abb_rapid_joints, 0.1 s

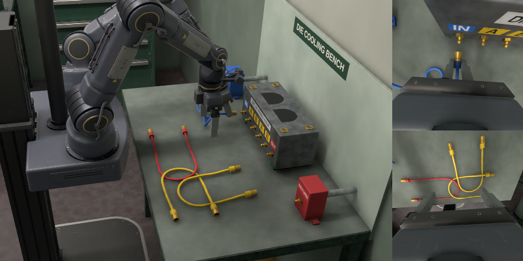R joints -11 24 1 111 -26 52 29, 414 -165 224, 0 0 -100, 0 -100 0, 110. L joints -8 58 -5 91 -54 20 52, 586 136 58, 35 0 -94, -1 -100 0, 18. Torso joints 528. Base. Camera 42 -1366 1034, 22 80 -56, 97 -25 3
T_ROB_R: MoveAbsJ [-10.8,24.0,0.9,110.7,-25.6,52.4,28.6], vmax, fine, tool0;
T_ROB_R: g_MoveTo 110.0;
T_ROB_L: MoveAbsJ [-8.3,58.3,-5.4,90.7,-54.4,19.9,52.2], vmax, fine, tool0;
T_ROB_L: g_MoveTo 17.7;
Set_torso [528.3];
Set_base [0.0,0.0,0.0];

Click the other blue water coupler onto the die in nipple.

T_ROB_L: MoveAbsJ [-6.7,59.2,-3.4,87.9,-53.4,21.9,49.6], vmax, fine, tool0;
T_ROB_L: g_MoveTo 9.7;
Set_base [0.0,-0.1,0.0];
